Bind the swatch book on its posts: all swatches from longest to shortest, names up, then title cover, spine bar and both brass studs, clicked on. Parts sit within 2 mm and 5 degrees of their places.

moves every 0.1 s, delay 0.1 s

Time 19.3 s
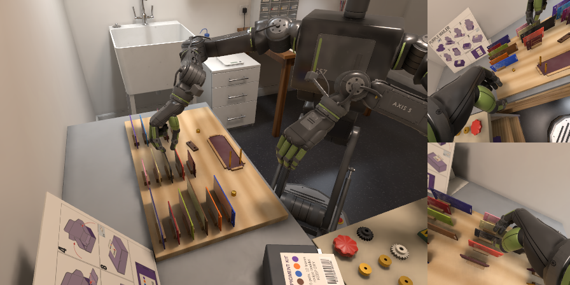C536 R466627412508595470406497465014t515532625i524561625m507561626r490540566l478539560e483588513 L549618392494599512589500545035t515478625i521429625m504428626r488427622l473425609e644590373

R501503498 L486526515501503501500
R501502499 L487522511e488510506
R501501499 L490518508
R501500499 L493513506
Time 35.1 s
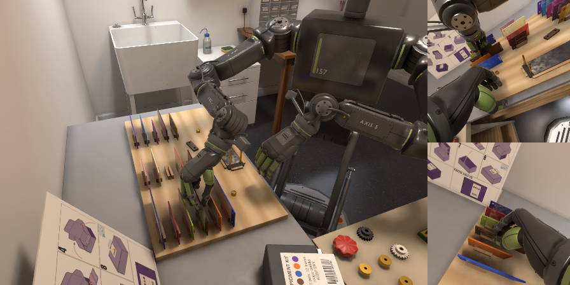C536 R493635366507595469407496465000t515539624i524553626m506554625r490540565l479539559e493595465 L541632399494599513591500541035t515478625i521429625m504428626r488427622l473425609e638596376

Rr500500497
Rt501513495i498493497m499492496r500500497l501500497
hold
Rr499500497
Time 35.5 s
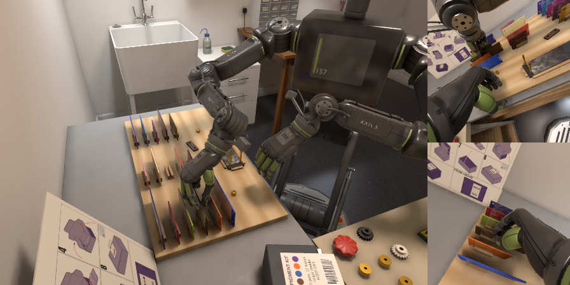C536 R493635366507595469407496465000t515540624i523553625m505553625r491540561l479539555e493595465 L541632399494599513591500541035t515478625i521429625m504428626r488427622l473425609e638596376

R501495501r499500497l500500498
R501490501
R502479501
R502466501r500501498l500501498
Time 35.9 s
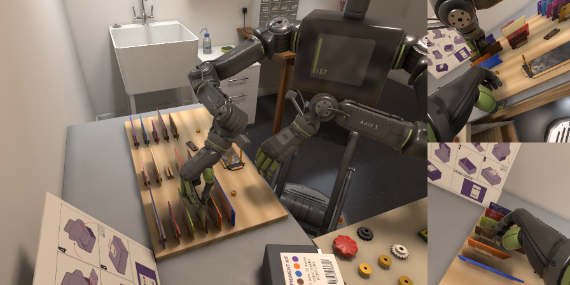C536 R493631366507595469407496465000t515540624i523553625m505553625r490540558l479539553e493594465 L541632399494599513591500541035t515478625i521429625m504428626r488427622l473425609e638596376

R502460504501500497500
R502463511503501493500e494482500
R504475521506501487500e492485507
R506488530508501480500m500493497r500502499l500501499
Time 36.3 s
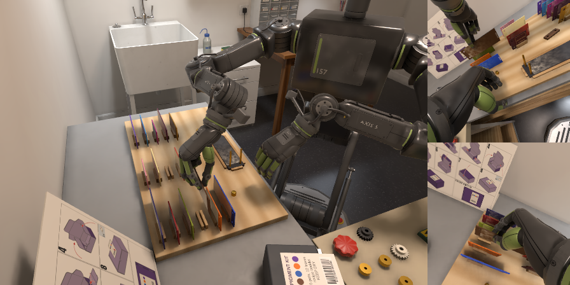C536 R494617371517595473406507466000t515540624i523553625m505553625r490541557l479540552e490587466 L541632399494599513591500541035t515478625i521429625m504428626r488427622l473425609e638596376

R507498536510501476500
R507501538511501475500
R508502538512501474500
R508503538512501474500
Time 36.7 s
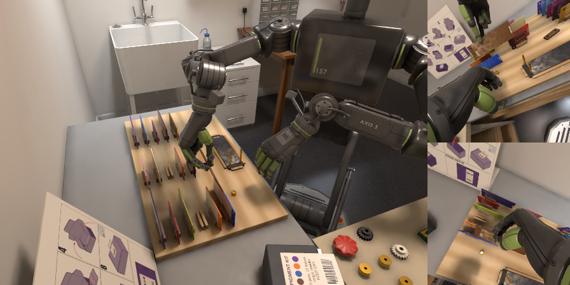C536 R498617387550586487415545471000t515540624i523553625m506553625r490542556l478541551e487588474 L541632399494599513591500541035t515478625i521429625m504428626r488427622l473425609e638596376

R508504538511501474500
R508503538511501474500
R509504539511501473500
R509504539512500473500
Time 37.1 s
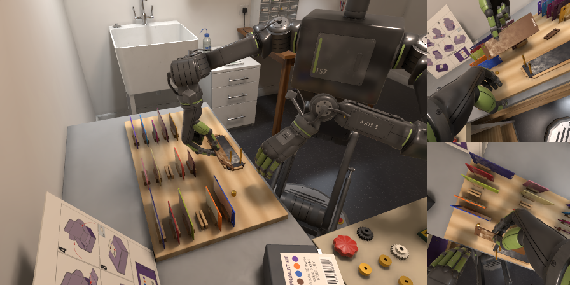C536 R502618403579562498439577482000t515540624i523553625m506553625r490542556l478541551e485591483 L541632399494599513591500541035t515478625i521429625m504428626r488427622l473425609e638596376

R509505538511500474500e498507521
R509507537511501475500e497502523
R509513534510501478500e498502522
R508520529509501481500e501508518
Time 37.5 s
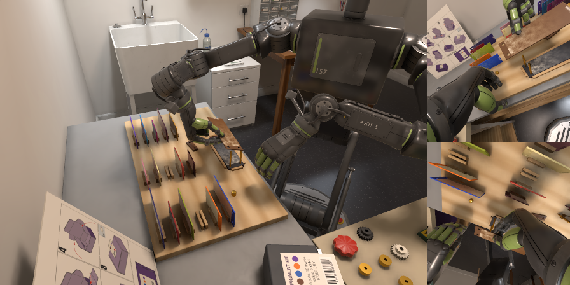C536 R506620419595530504470595496000t515540624i523553625m506553625r490542556l478541551e484592493 L541632399494599513591500541035t515478625i521429625m504428626r488427622l473425609e638596376

R506522523507501485500e502510512
R505517516505500489500
R503509509503500494500
R502504504
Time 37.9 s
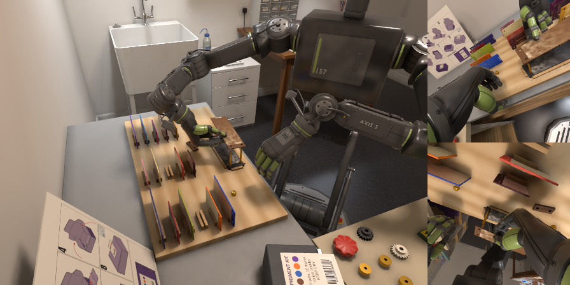C536 R508627426599513505487599503000t515540624i523553625m506553625r490542556l478541551e485595497 L541632399494599513591500541035t515478625i521429625m504428626r488427622l473425609e638596376

hold
hold
hold
R502501500500499500500
R502504500
